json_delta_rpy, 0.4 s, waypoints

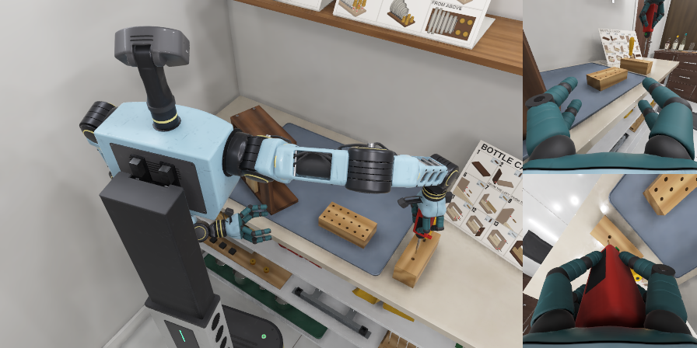R 253 -640 250, 3 0 -100, 87 49 3, 20, tips 20 -17 128, 19 19 130, -19 16 129, -19 -15 129. L 215 -155 108, 48 -88 0, -88 -48 -1, 86, tips 19 51 131, 19 -51 131, -19 -51 131, -19 51 131. Base. Camera -637 -592 1291, 63 32 -71, 38 -92 -8

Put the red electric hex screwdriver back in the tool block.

{"right": {"position": {"x": 1.4, "y": 1.4, "z": -25.1}, "grip": 0.04, "thumb": {"thumb_x": -1.9, "thumb_y": 29.1, "thumb_z": -16.0}, "index": {"index_x": 2.0, "index_y": -46.0, "index_z": -36.0}, "middle": {"middle_x": 2.0, "middle_y": -43.0, "middle_z": -33.0}, "ring": {"ring_x": 2.0, "ring_y": 43.0, "ring_z": -36.0}}, "left": {"position": {"x": -0.4, "y": -0.5, "z": 0.5}, "index": {"index_x": 0.0, "index_y": 0.4, "index_z": 0.1}, "middle": {"middle_x": 0.0, "middle_y": 0.3, "middle_z": 0.0}, "ring": {"ring_x": 0.0, "ring_y": -0.4, "ring_z": 0.1}}}
